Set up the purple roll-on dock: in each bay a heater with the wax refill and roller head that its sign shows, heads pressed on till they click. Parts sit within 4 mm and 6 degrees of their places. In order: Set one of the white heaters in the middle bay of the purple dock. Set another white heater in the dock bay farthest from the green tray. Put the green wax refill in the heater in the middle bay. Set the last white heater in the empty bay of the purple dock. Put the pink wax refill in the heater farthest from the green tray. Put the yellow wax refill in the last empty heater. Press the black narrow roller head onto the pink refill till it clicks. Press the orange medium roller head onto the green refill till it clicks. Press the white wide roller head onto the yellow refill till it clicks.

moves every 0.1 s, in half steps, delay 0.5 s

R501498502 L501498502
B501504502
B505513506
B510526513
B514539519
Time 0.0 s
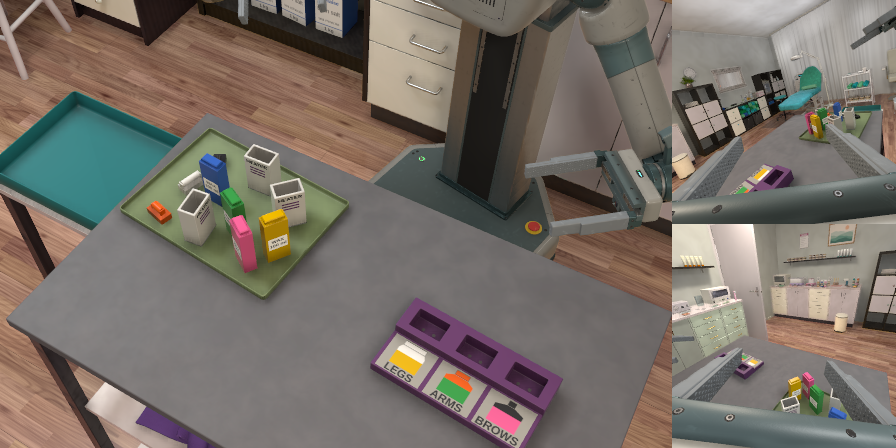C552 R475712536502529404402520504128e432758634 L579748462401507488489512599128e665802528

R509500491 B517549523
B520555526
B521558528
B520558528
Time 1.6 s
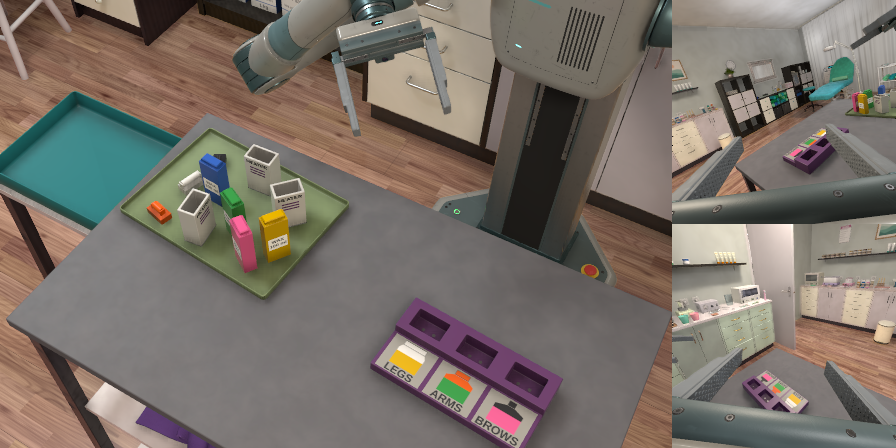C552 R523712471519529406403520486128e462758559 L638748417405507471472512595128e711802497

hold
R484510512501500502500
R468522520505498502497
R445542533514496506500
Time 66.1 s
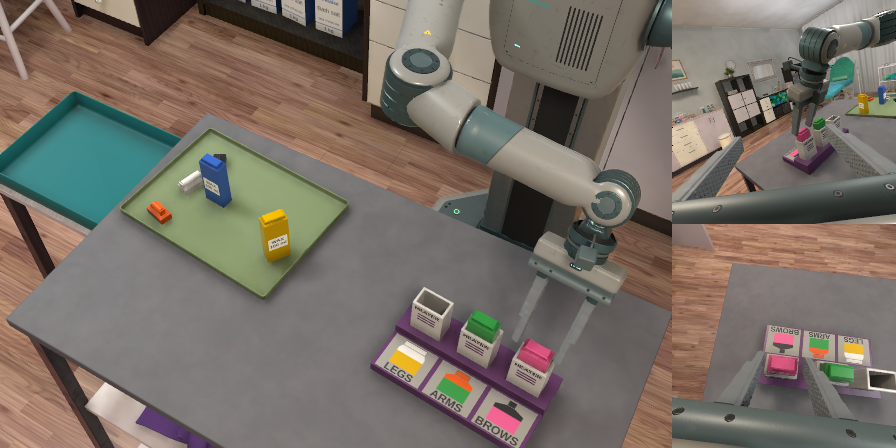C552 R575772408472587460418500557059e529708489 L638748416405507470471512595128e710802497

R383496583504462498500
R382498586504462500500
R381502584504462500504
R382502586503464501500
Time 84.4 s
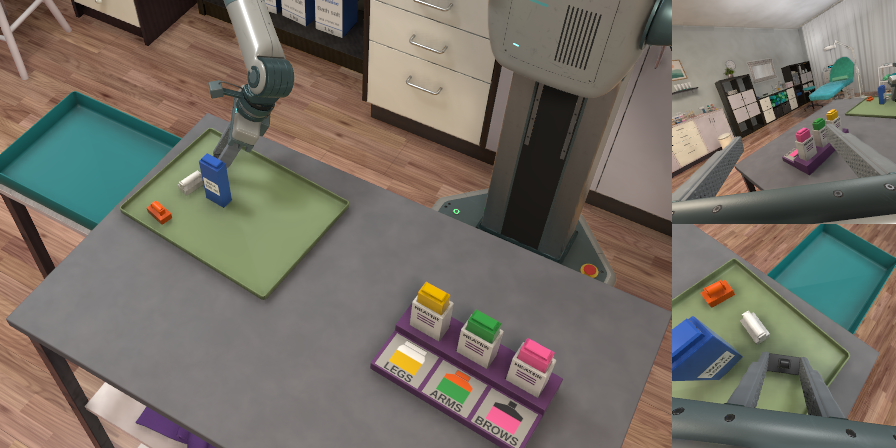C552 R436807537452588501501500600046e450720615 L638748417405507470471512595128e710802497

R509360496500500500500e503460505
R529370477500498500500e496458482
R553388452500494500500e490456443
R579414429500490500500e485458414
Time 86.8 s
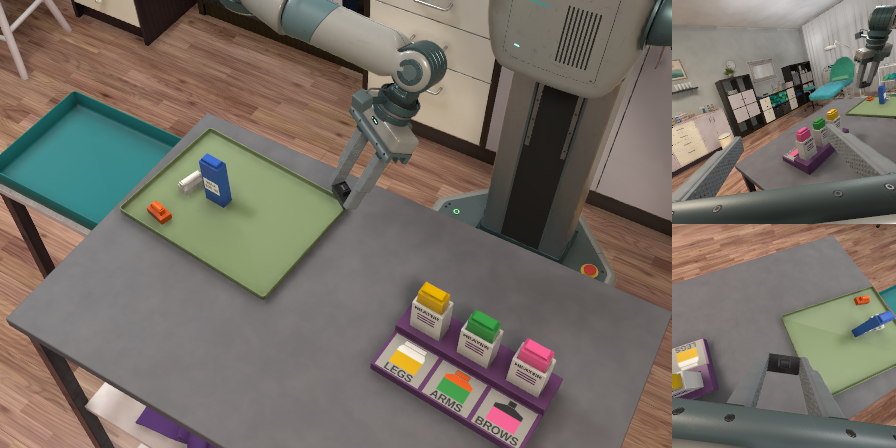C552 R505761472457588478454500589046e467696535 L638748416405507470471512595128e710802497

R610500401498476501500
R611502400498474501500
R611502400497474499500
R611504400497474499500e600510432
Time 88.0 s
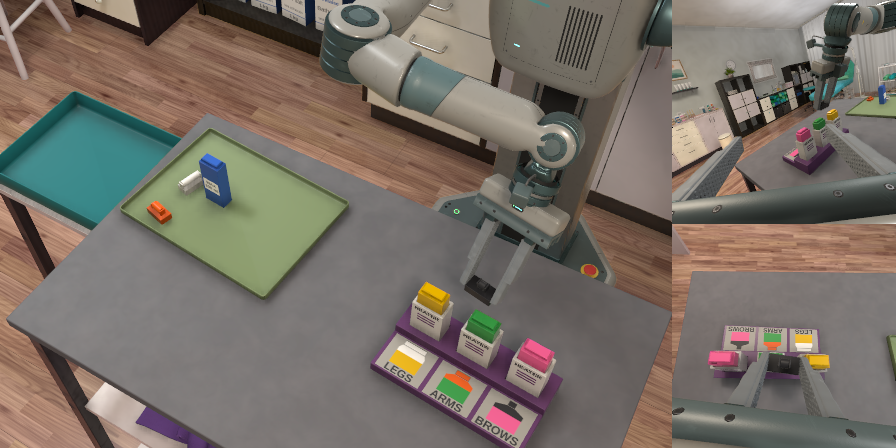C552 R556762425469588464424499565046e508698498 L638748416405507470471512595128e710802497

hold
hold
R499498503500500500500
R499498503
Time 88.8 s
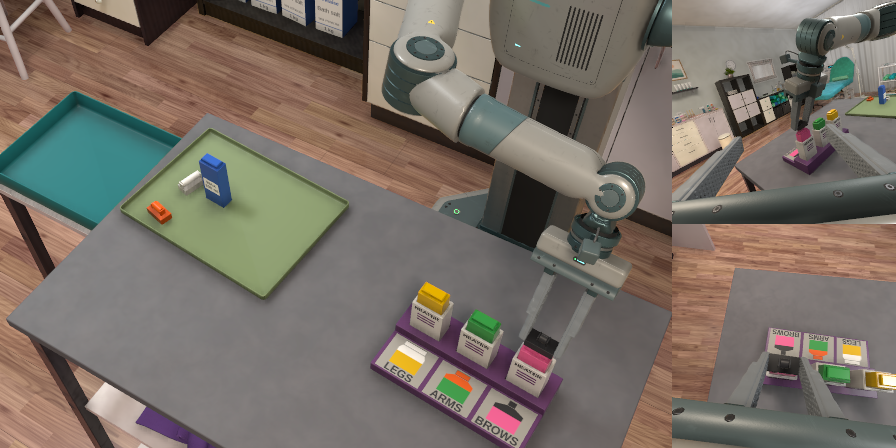C552 R576769407473588460418500557046e530704489 L638748417405507470471512595128e710802497

R498512505
R497514504
R497516504
R499516503
R500520504502498499500
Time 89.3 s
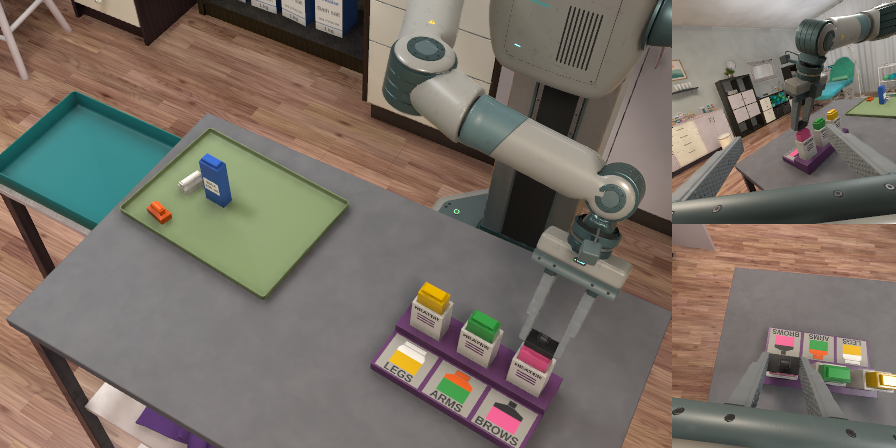C552 R576770407473588460418500557046e530704489 L638748417405507470471512595128e710802497

R502528504504498498500
R500530504
R502536504505500497500
R502544504506500495500
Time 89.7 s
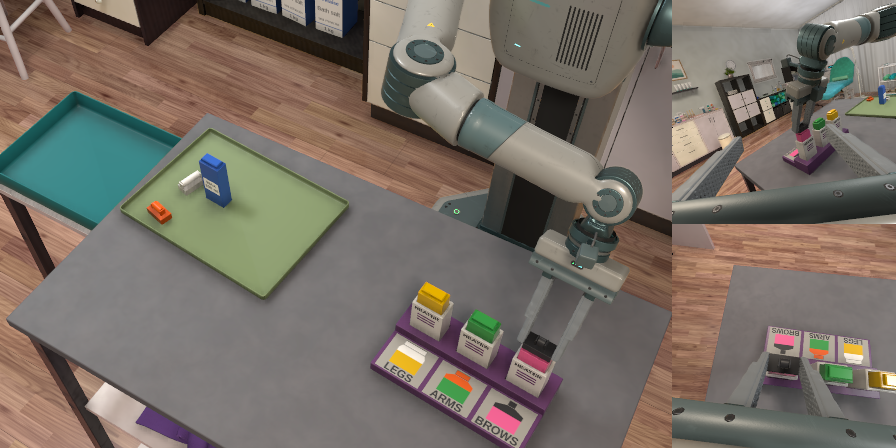C552 R576772407472588460418500558046e530706489 L638748417405507470471512595128e710802497

R500550504
R500552504
hold
hold
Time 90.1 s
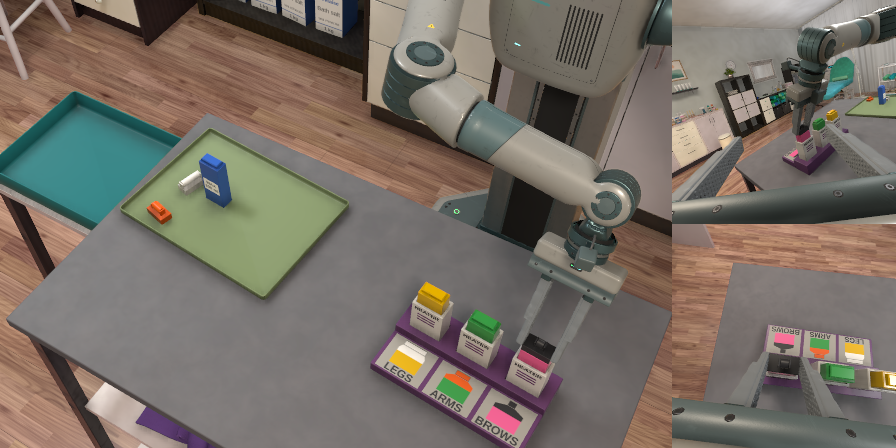C552 R576773408473588460418500557046e530707489 L638747417405507470471512595128e710802497

R501528502505500497500
R498508501502500499500
R498492501
R498482501
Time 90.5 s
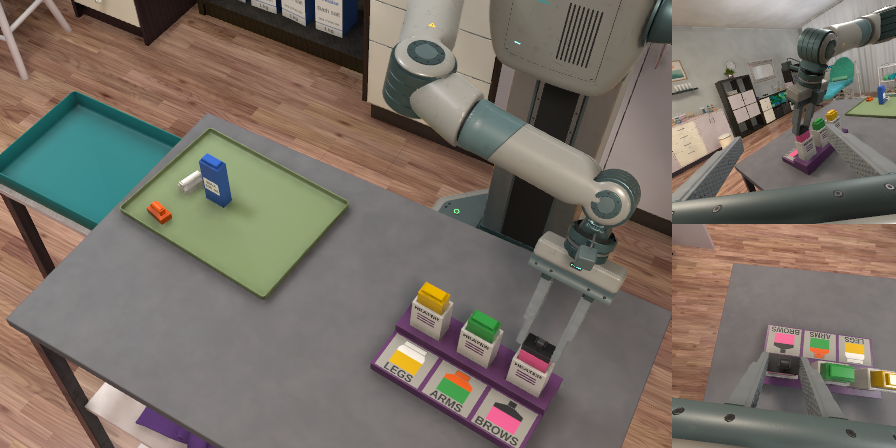C552 R576773408472587460418500557046e530707489 L638748417405507470471513595128e710802497

R498474501
R498468501498500501500
R498472501
hold
hold
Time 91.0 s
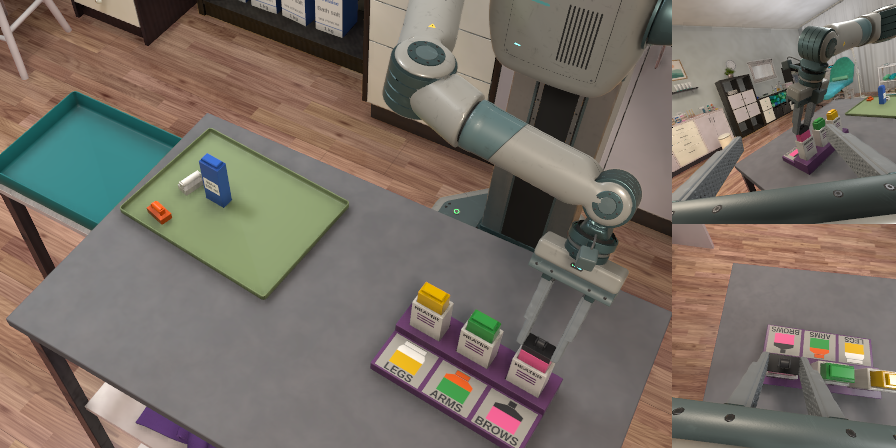C552 R576773408472588461418500557046e530707489 L638748416405507470471512595128e710802497

hold
hold
hold
R500504504
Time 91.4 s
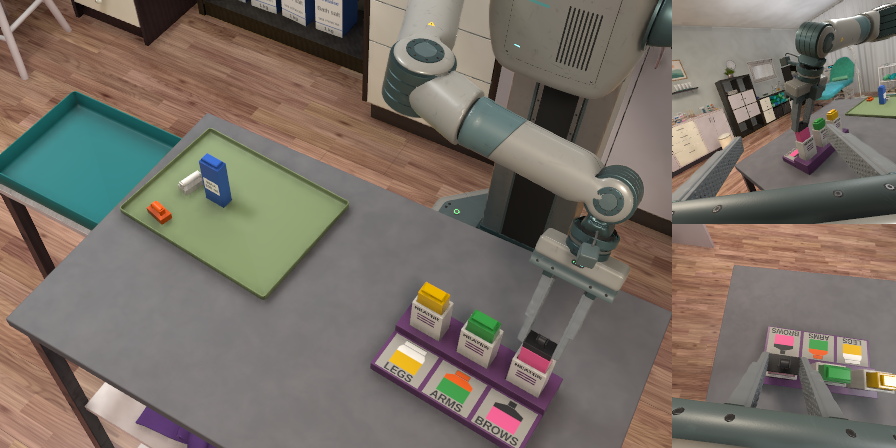C552 R576770407473588461418500557046e530705489 L638748417405507470471512595128e711802497

R501512506
R501518506
R500520504
R500516504
R499514503500500500513
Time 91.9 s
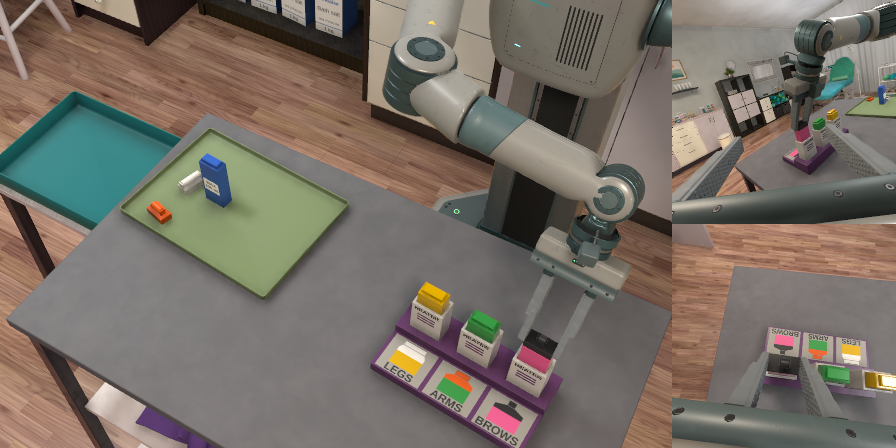C552 R576769407473588462418500557046e530704489 L638748417405507470471512595128e710802497

hold
hold
hold
R500496504
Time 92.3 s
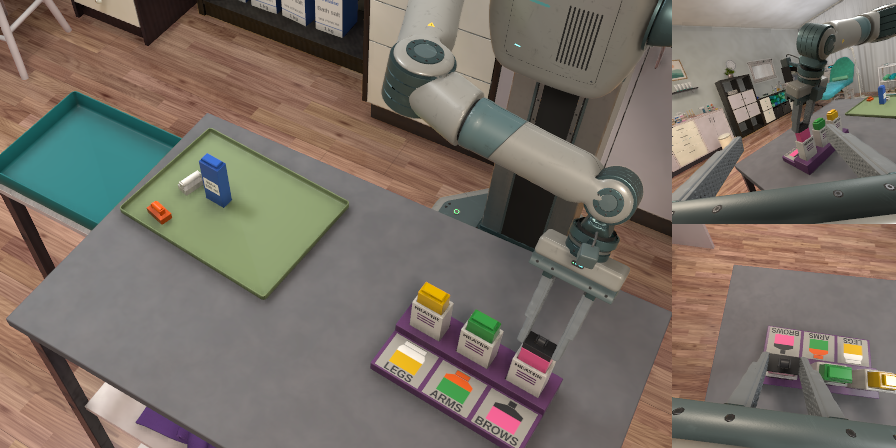C552 R576772407472588461418500557046e530706489 L638748416405507470471512595128e710802497

R500476504
R500450504
R499418503
R495394507
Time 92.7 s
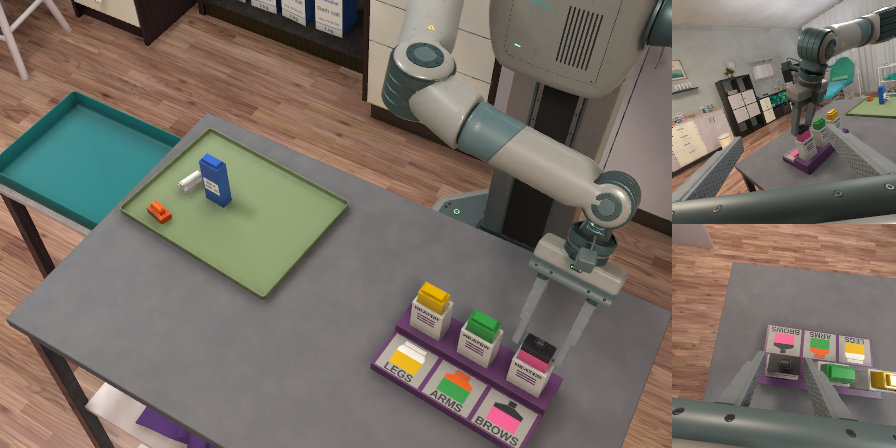C552 R576774407472588461418500557059e530707489 L638748417405507470471512595128e710802497

R469390519
R439404538
R407434556500502500500
R386460568502502499500
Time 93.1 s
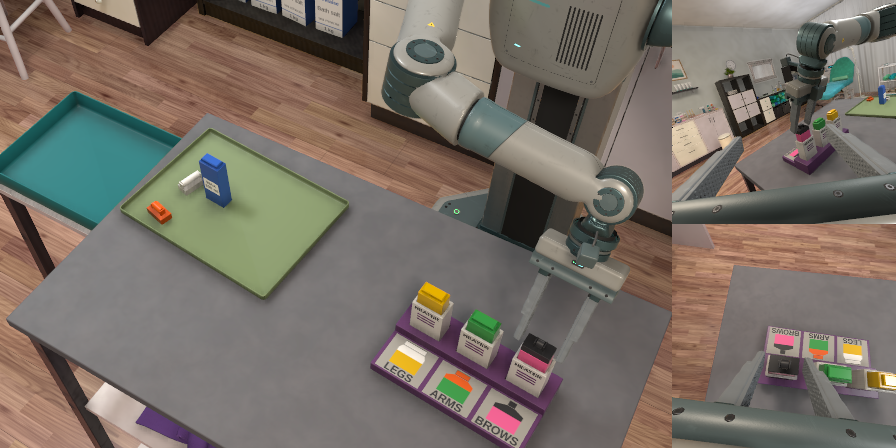C552 R576770407472588461418500557059e530705489 L638748416405507470471512595128e710802497

R376484575504504498500
R373498577
R374506579504504498500
R374512579504504498503e383506574
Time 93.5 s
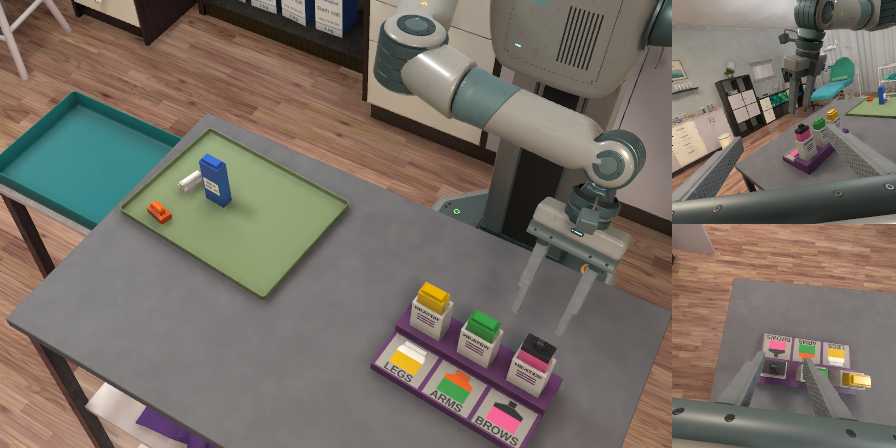C552 R571754410472588461418500557059e526696492 L638748416405507471471512595128e710802497

R374516579503506496500e389508578
R374520579
R375522578504506498500
R375524578504504498500
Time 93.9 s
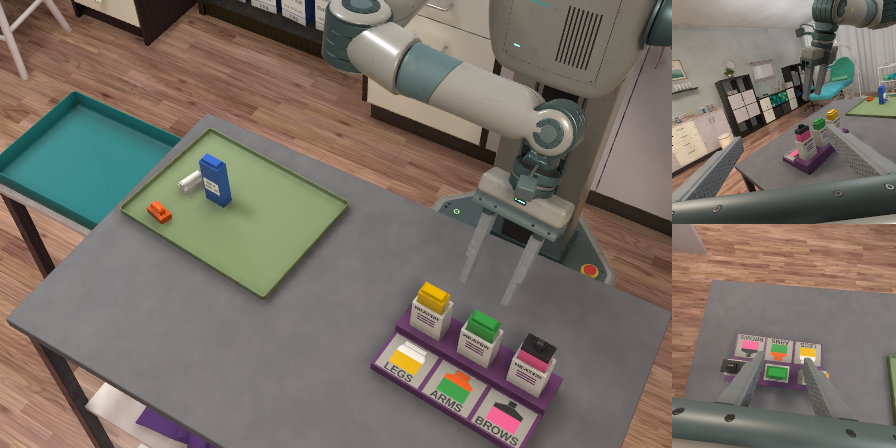C552 R551751421473588462419500558059e506693500 L638748417405507471471512595128e710802497

R375524578504504498500
R375526578504504498503
R375526578504506498500
R376528575504506498500e426522604
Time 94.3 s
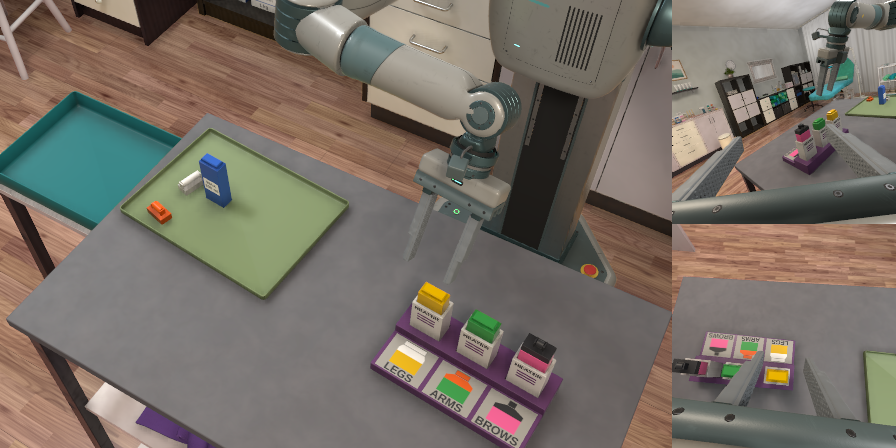C552 R531754433473589463420501560062e487694512 L638748417405507471471512595128e710802497

R376528575504506498500e433522605
R376530575504504498503e438522610
R375532578504504498500e443528612
R377532577504504498500e448528614
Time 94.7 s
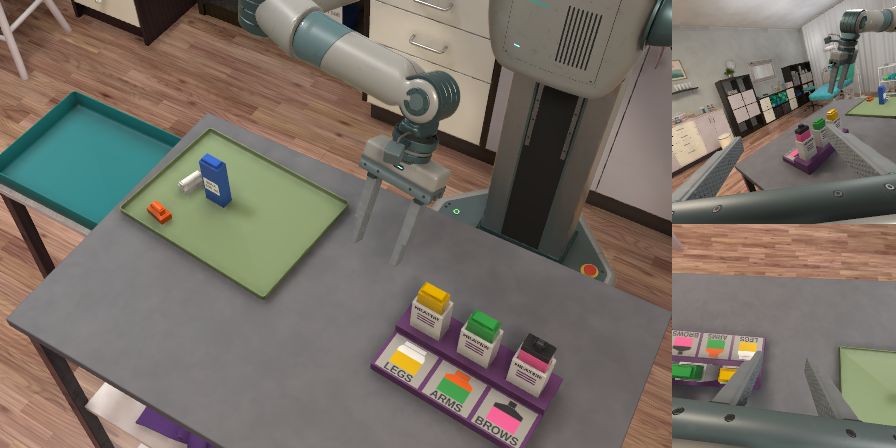C552 R509758446473590466422501562065e469699532 L638748417405507471471512595128e710802497

R375532578e456526612
R376532575501504497500e464526609
R376532575503506496500e469526606
R378534574504506498503e474524603
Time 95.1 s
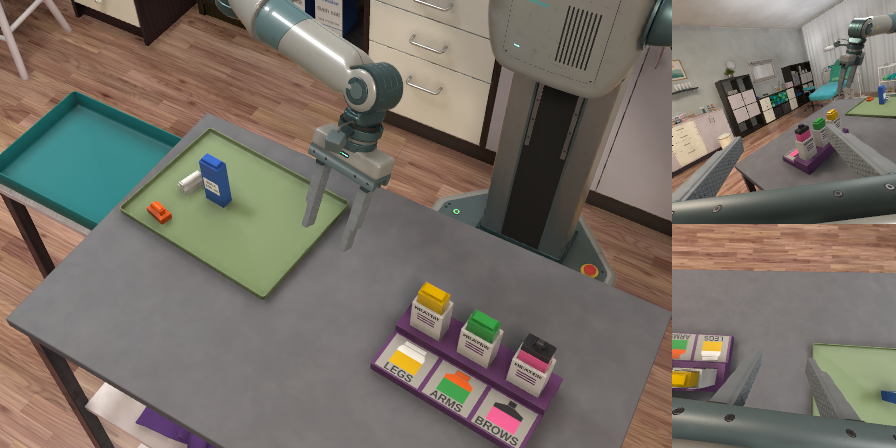C552 R491763456473591468423500564068e460701544 L638748417405507471471512595128e710802497

R377534577504506498500e481522598
R379536576e485522594
R378536574502504499500e489520592
R378536574502504499500
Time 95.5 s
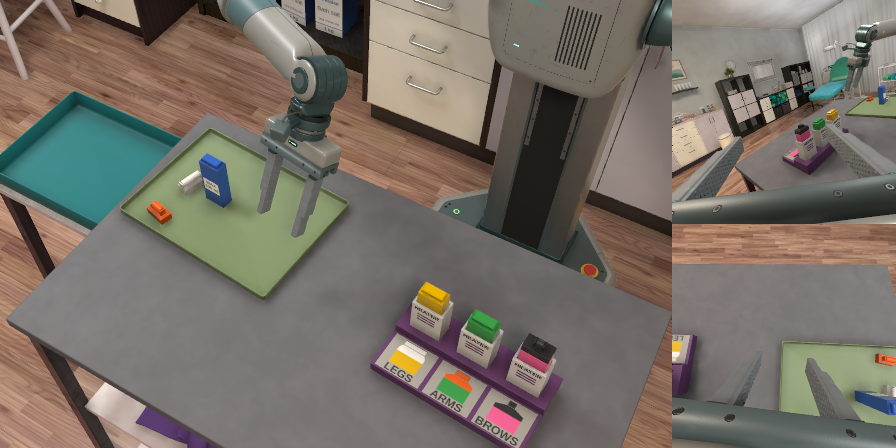C552 R472768468474591469425501566068e452706563 L638748417405507471471512595128e710802497

R378538574502504499500
R378540574502504499500
R380544573502504499500
R384548572502504499500
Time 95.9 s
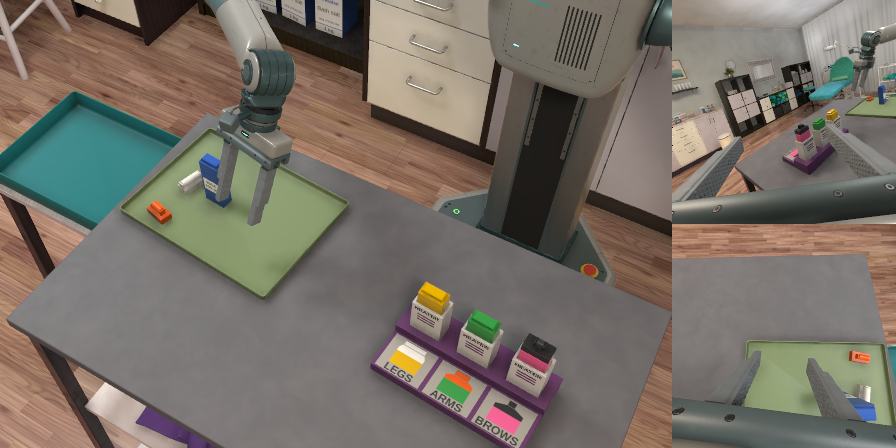C552 R452774479474592471426500568071e449709579 L638748417405507470471512595128e710802497

R389550569502504499500
R400552564e501512535
R421550549e502512523
R446546535
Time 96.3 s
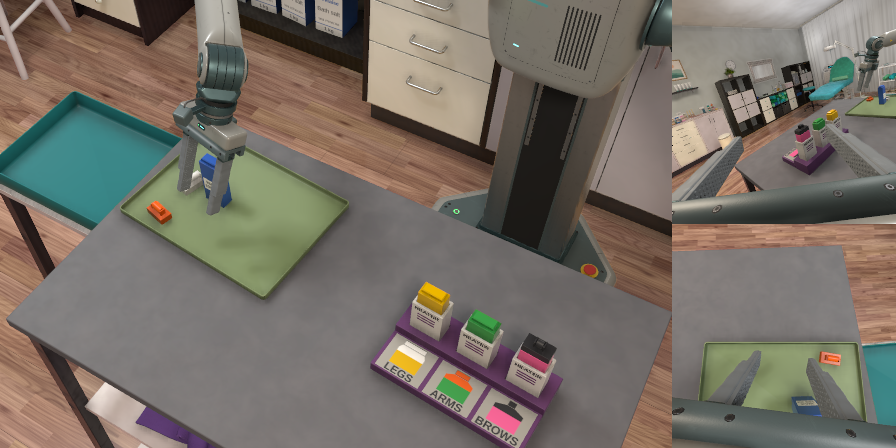C552 R432780490475593473428500569071e448713592 L638748417405507470471512595128e710802497

R469532519
hold
hold
hold
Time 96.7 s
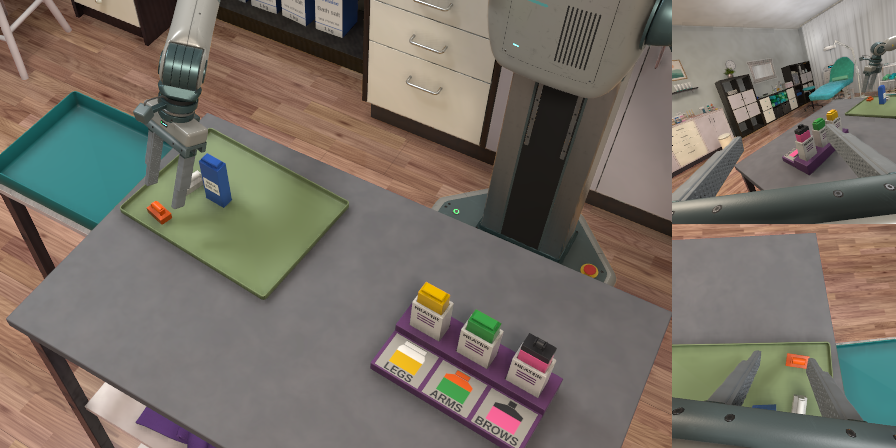C552 R415789501475593474429500570071e448716601 L638748417405507470471512595128e710802497

hold
R504522503
R504546503
R504566503
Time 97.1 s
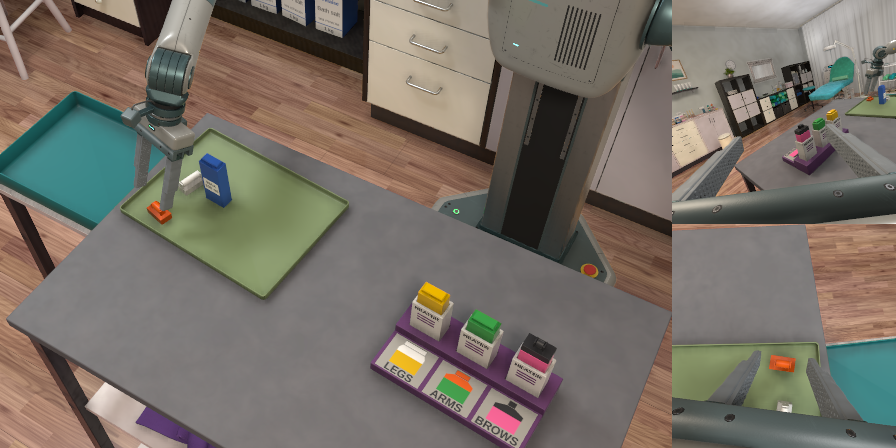C552 R409794504475593474429500571071e448718602 L637748417405507470471512595128e710802497

R503568501
R501552502
R503530501
R502512499
hold
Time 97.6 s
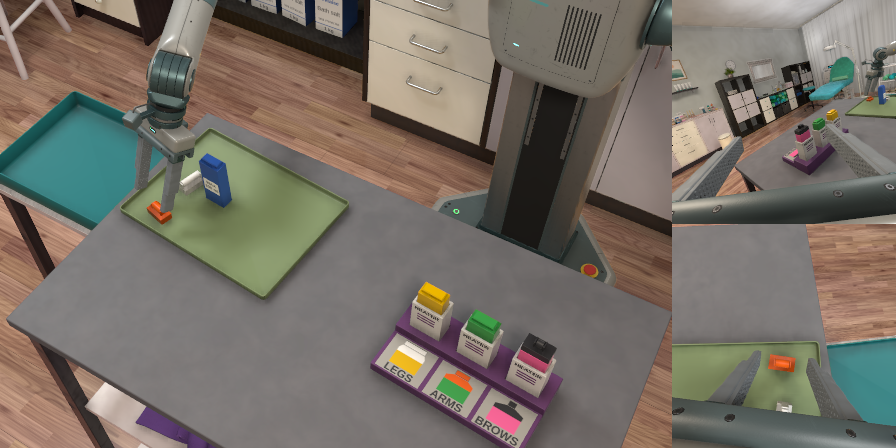C552 R409797504475593475429500571071e448719602 L638748417405507470471512595128e710802497

hold
R501498502500502500460
R501498502500502500460
R501498502500500500460
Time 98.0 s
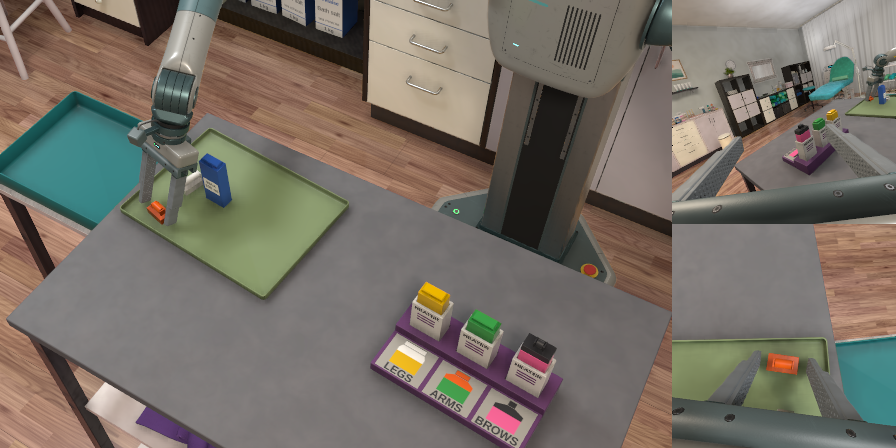C552 R409806504475593475429500571071e448722601 L637748417405507470471512595128e710802497

R503498501500500500490
R503498501500500500490
R503498501500500500490
hold
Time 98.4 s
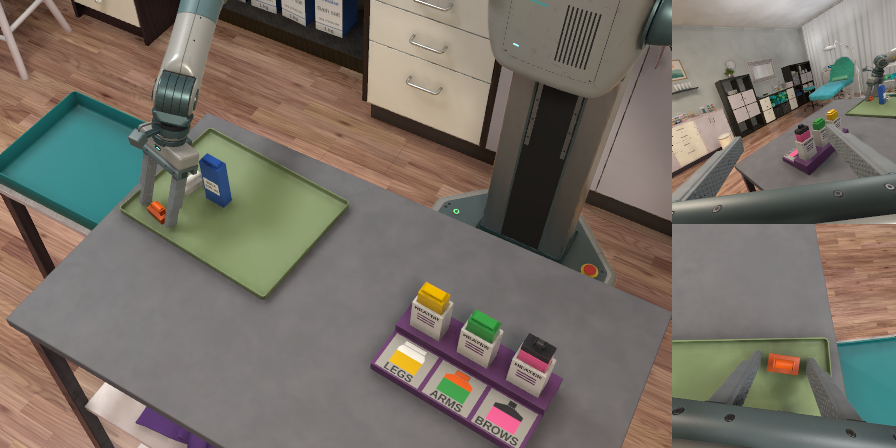C552 R409807504475593475429500571056e448722601 L638748417405507470471512595128e710802497

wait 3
R503476501
R508454498
R529428486
R553416472
R580416455500498500500e497468475
R599422443
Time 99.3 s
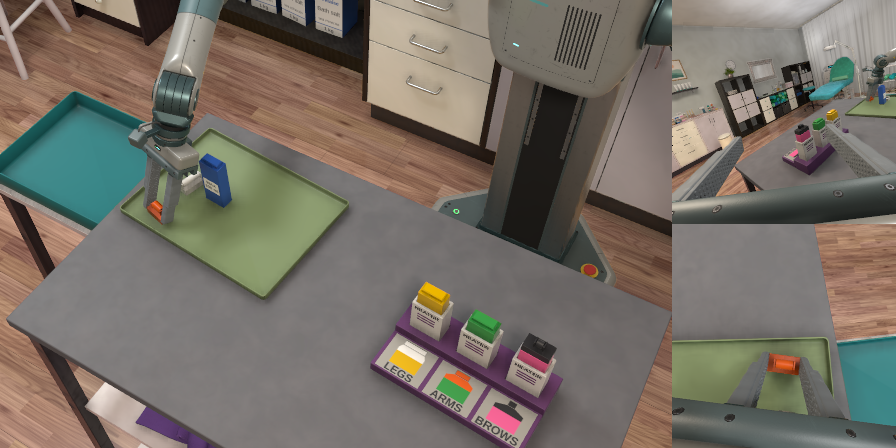C552 R409807504475593475430500571046e448722601 L638748417405507470471512595128e710802497

R612434437500496500500
R617442435500496500500
R621448433500494500500
R623452432e502476426
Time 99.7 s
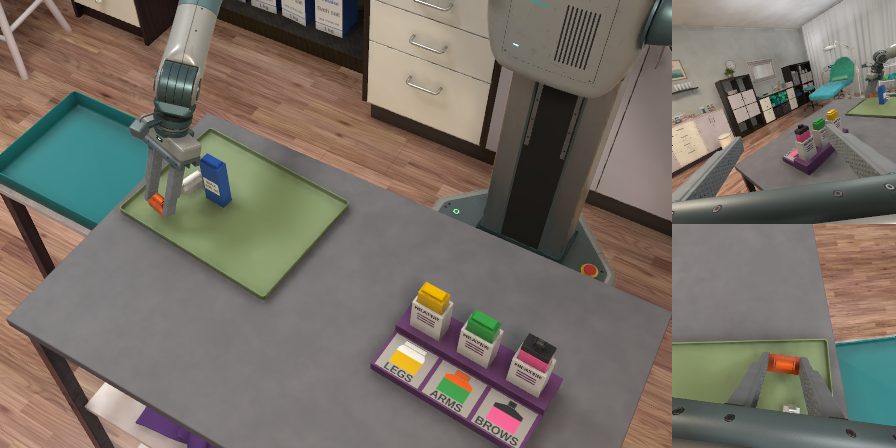C552 R413798502475593475430500571046e448720601 L637748417405507470471512595128e710802497

R624456431500494500500
R624456431
R627460432502494499500
R626462430
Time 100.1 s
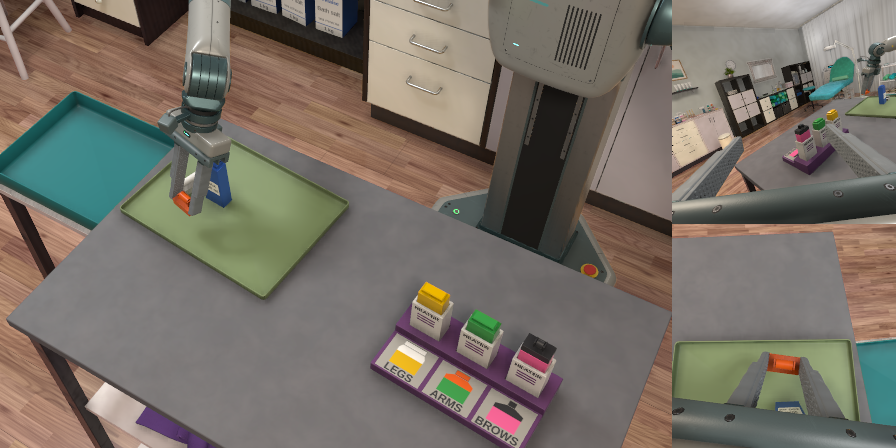C552 R432786491475593474428500570046e448715592 L638748417405507470471512595128e710802497

R626464430499494498500e522476394
R626466430
R624466431500494500500
R626466430500494500500
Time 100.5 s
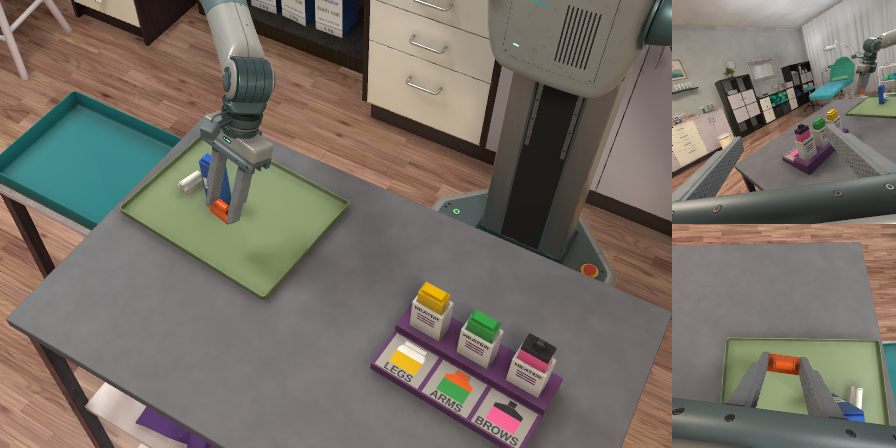C552 R449780482475593474427500568046e448712583 L638748417405507470471512595128e710802497

R626468430
R626470430499496498500e550478387
R627470432499496498500
R626470430499494498500
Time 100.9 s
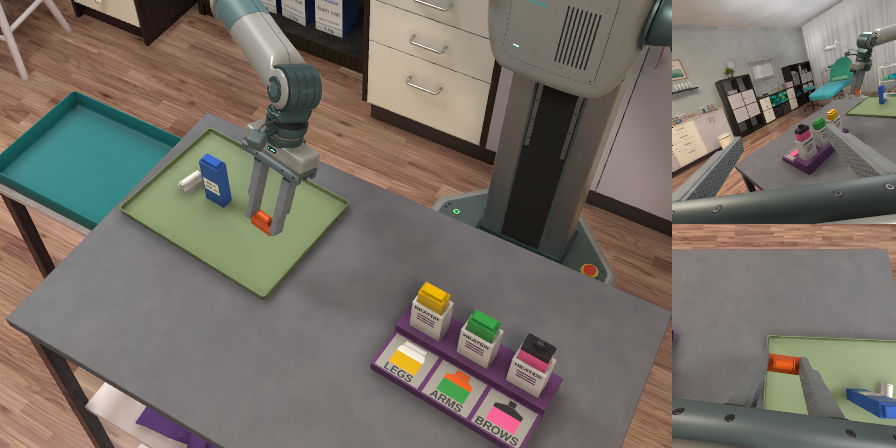C552 R469775470476593473425500566046e451709567 L638748417405507470471512595128e710802497

R627472432500494500500
R626472430498494501500
R626474430498494501500
R624474431e588480398
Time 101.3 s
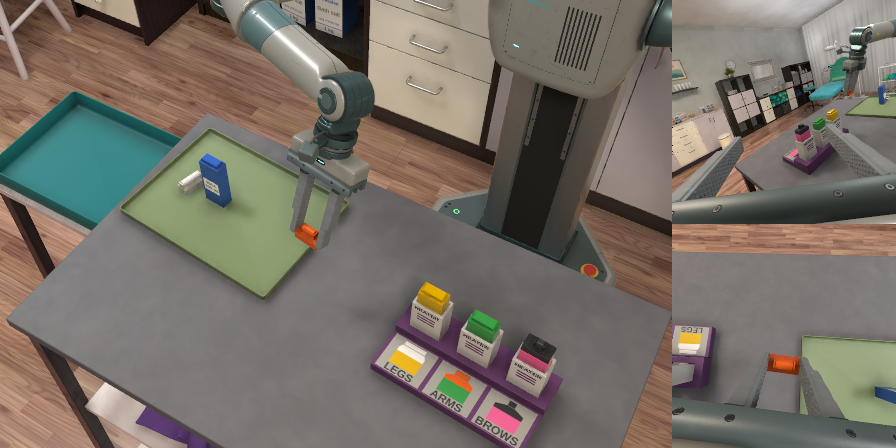C552 R489770459477593473423500564046e458706549 L638748417405507470471512595128e711802497

R627476432497496499500e594480401
R627478432497494499500
R627482432
R626486430500494500500
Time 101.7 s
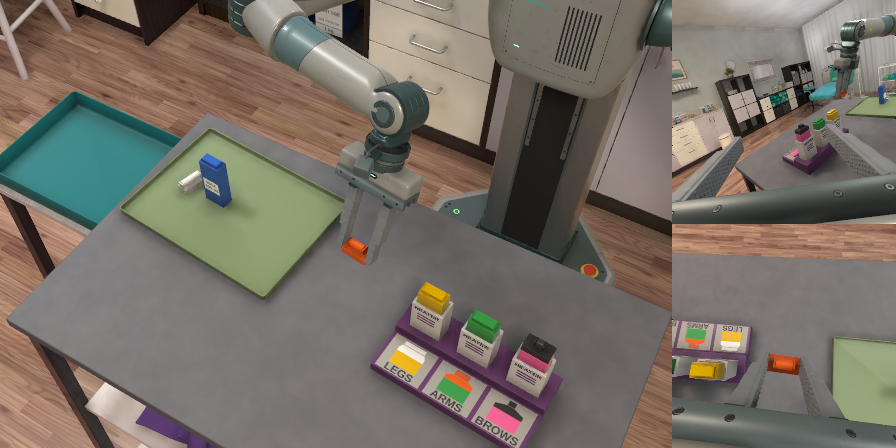C552 R509765448478594472421500562046e468702531 L638748417405507470471512595128e711802497

R621492433
R613500439
R590512452497498499500
R564522467
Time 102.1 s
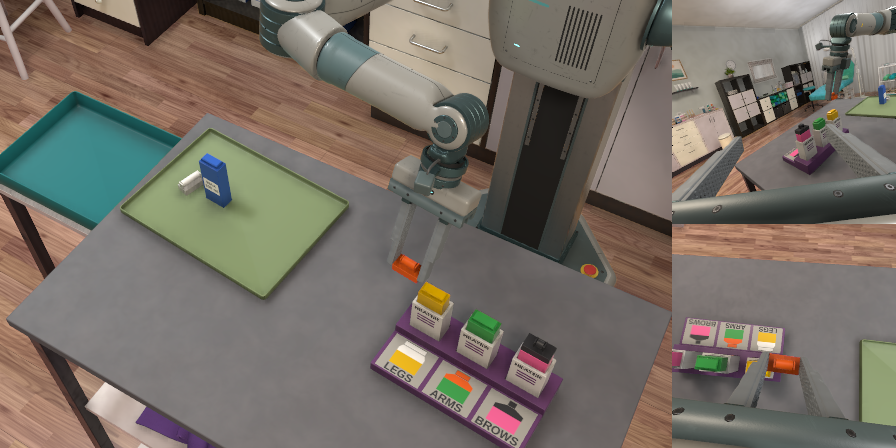C552 R529762436478593471420500560046e483699515 L638748416405507470471512595128e710802497

R534520484
hold
hold
hold
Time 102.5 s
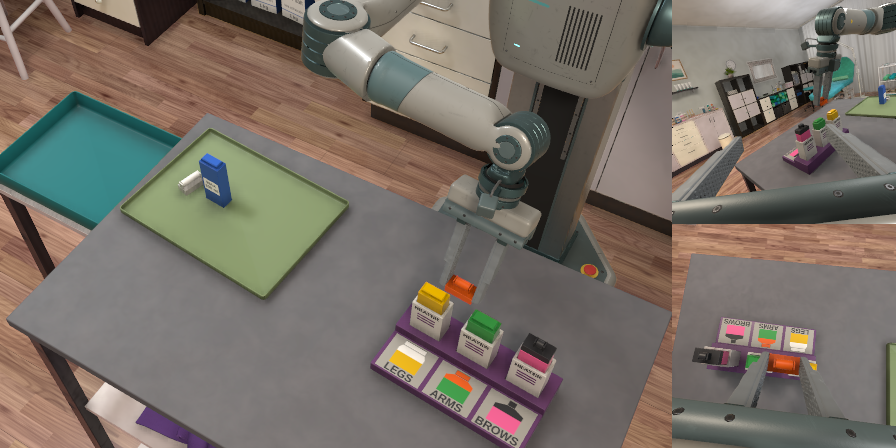C552 R549761425479594472418499558046e500698502 L638748416405507470471512595128e710802497

hold
hold
hold
hold
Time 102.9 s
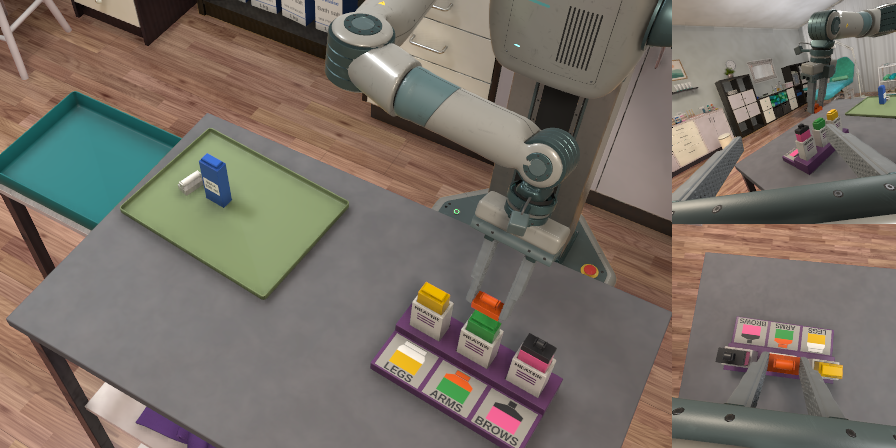C552 R557764421479593471418500557046e507700498 L638748416405507470471512595128e710802497

R498496505
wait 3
R499512503
R499526503501500502500
R499538503
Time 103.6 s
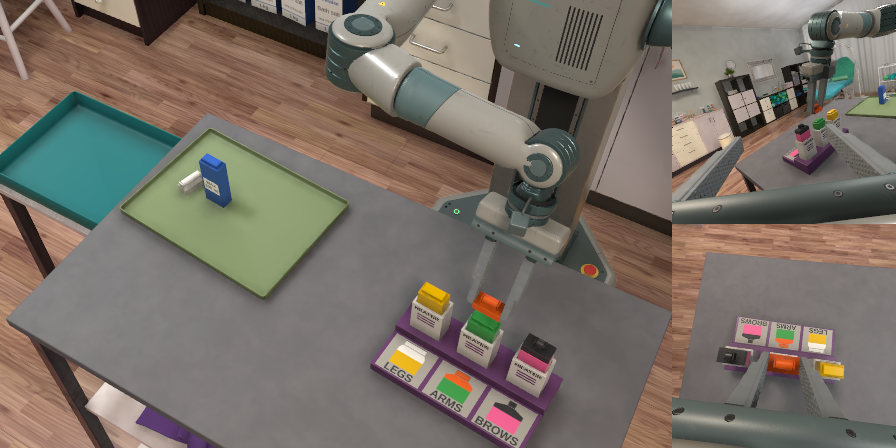C552 R557764421480593470418500557046e507700498 L638748416405507470471512595128e710802497

R499538503
R497532504
R497524504
R497518504
R499516503
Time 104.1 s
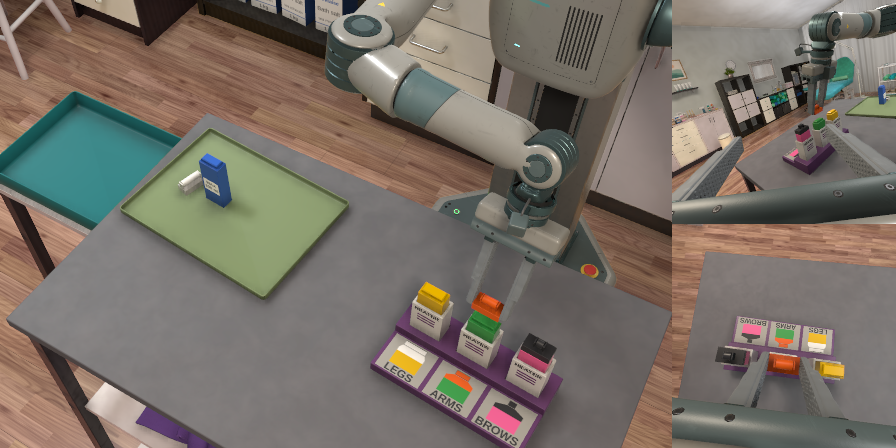C552 R557765421479593471418500557046e507701498 L638748417405507470471512595128e710802497

R499520503501500497500
R502524504
R500526504503500496500
R500534504504500498500
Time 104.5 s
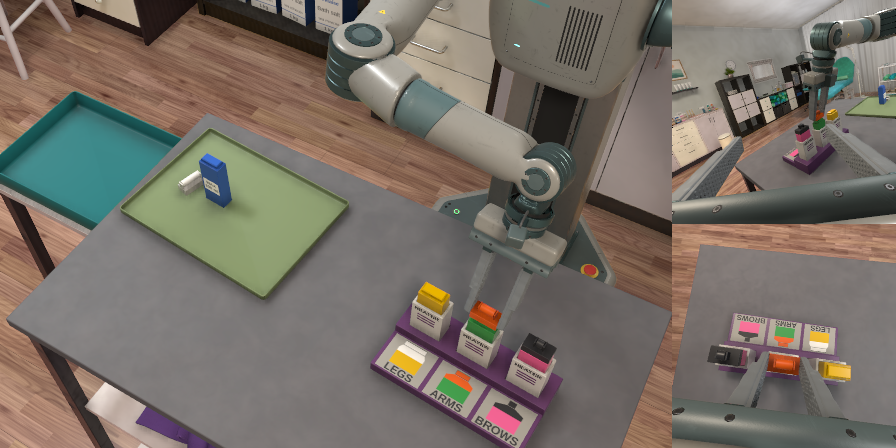C552 R557771421479593471418499557046e507705497 L638748416405507470471512595128e710802497

R500542504505500497500
R500546504
R500548504
hold
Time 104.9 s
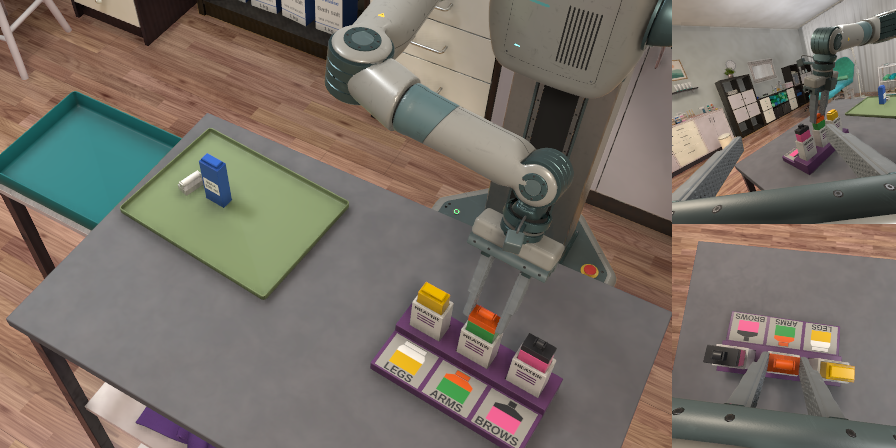C552 R557774421479593471418500558046e507706498 L638748417405507470471512595128e710802497

R500548504507500497500
hold
hold
hold
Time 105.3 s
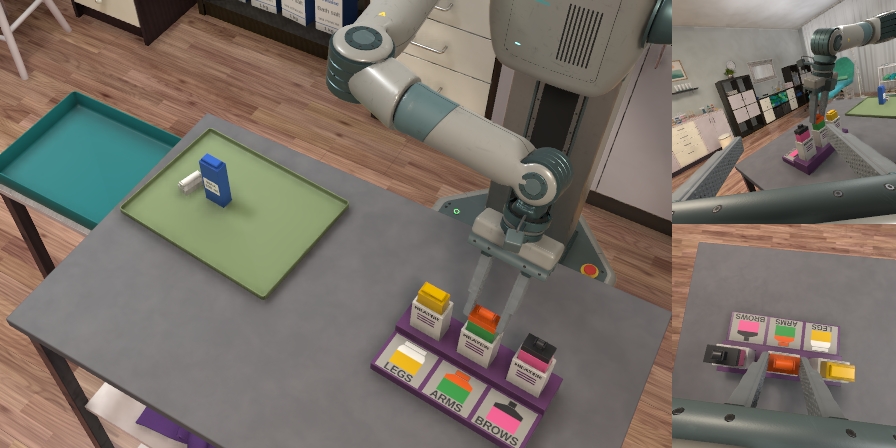C552 R557774421479593470418500558046e507707497 L638748417405507470471513595128e710802497

R499526503504500498500
R499506503502500499500
R499492503
R499482503
R501474506500500500500
R504468509
R503474512
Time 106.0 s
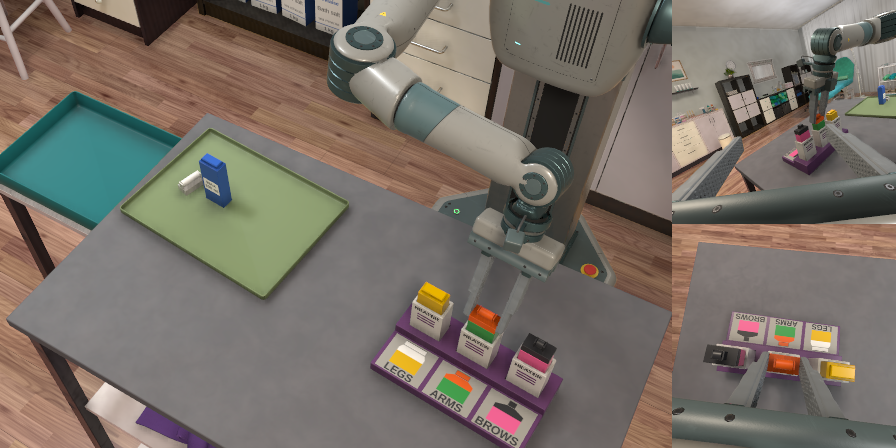C552 R557774421479593470418500558046e508707497 L638748417405507470471512595128e710802497

hold
R501494506
hold
hold
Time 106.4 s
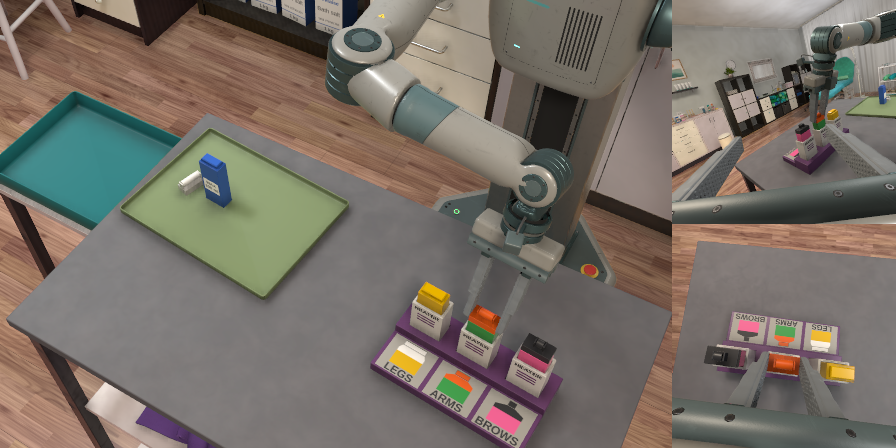C552 R557773421480594472418500558046e507706497 L638748416405507470471512595128e710802497

hold
R499504503
R497512499
R497518499
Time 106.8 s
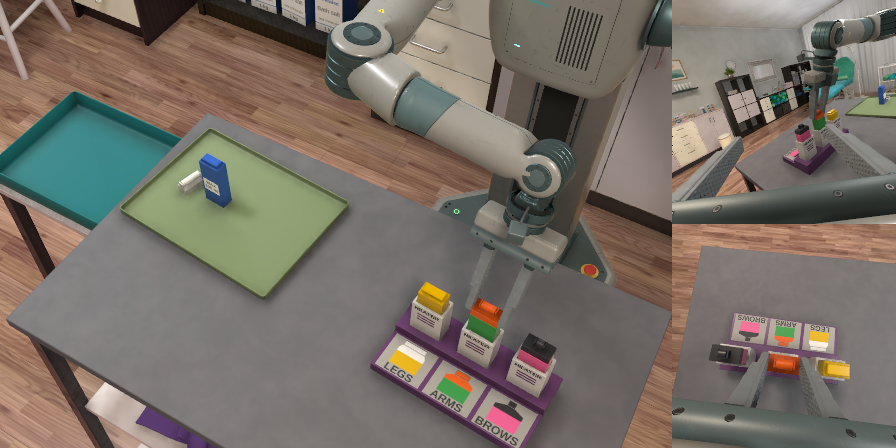C552 R557770422479593470418500558046e507704498 L638748417405507470471512595128e710802497

R497518499
R498514501
R499512503498500501513
hold
hold
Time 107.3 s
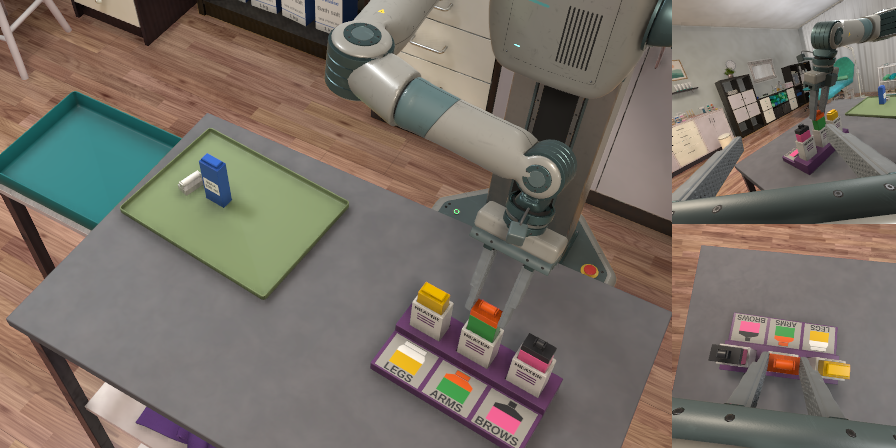C552 R557770421479593471418500558046e507704498 L638748417405507470471512595128e710802497

R499500503500500500500
R499496503
R499476503
R499452503
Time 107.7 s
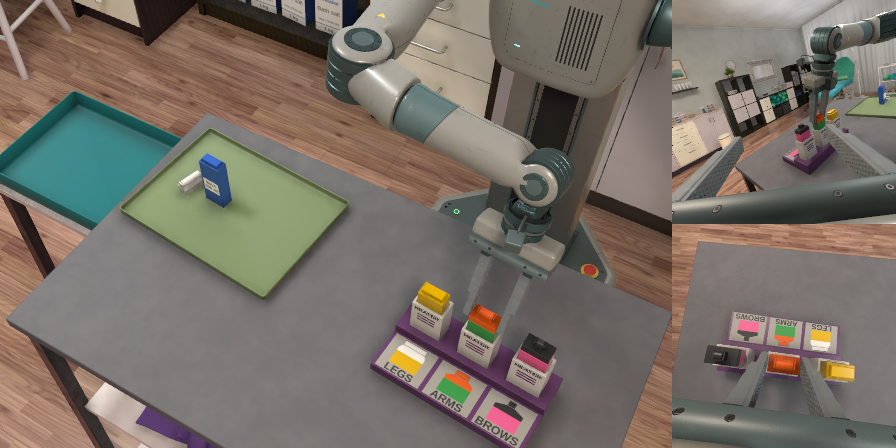C552 R557773421479593471418500558059e507706497 L638748416405507470471512595128e710802497

R499418503
R495394507
R474386524500496500500
R447396543500492500500e446438544
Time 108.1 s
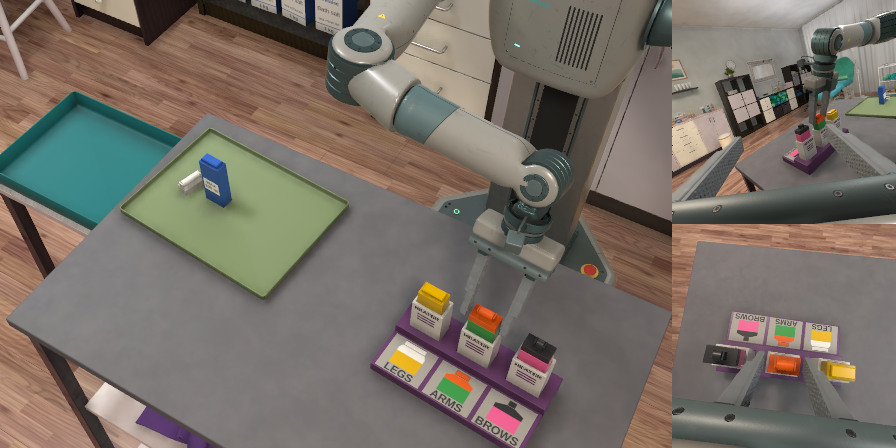C552 R557774421479593471418500558059e507707497 L638748417405507470471512595128e710802497

R419422563497484499500
R400446577497476499500
R390470584497470499500
R389484587497466499503
